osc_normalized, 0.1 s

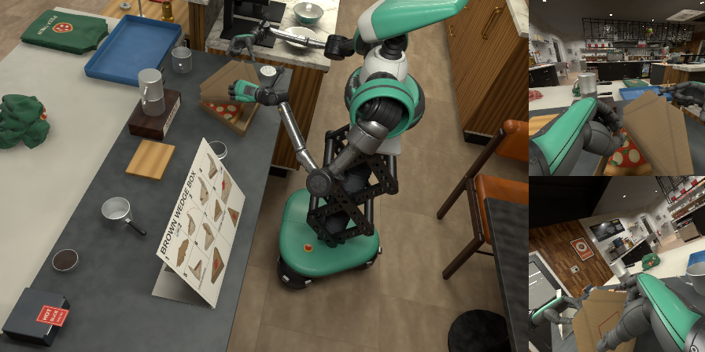R 547 -193 1070, -18 96 -23, 94 24 24, 70, tips 15 -12 123, 15 102 125, 6 44 75, -10 40 66, -22 39 60. L 504 -10 1050, 29 -63 -72, -95 -9 -30, 9, tips 15 -36 124, 21 -59 125, 4 -61 125, -12 -62 122, -27 -63 109. Base. Camera 299 1255 2096, 3 -64 -77, -98 -17 10

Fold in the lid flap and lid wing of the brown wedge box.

[-0.006, 0.022, -0.008, 0.045, 0.020, 0.012, -0.46, 0.000, 0.000, 0.000, 0.000, 0.000, 0.000, 0.000, 0.000, 0.000, 0.000, 0.000, 0.000, 0.000, 0.000, 0.000, 0.006, -0.022, 0.012, -0.115, -0.001, 0.011, 0.72, 0.000, 0.000, 0.000, 0.000, 0.000, 0.000, 0.000, 0.000, 0.007, 0.000, 0.000, 0.000, 0.000, 0.000, 0.000, 0.000, 0.000, 0.000]
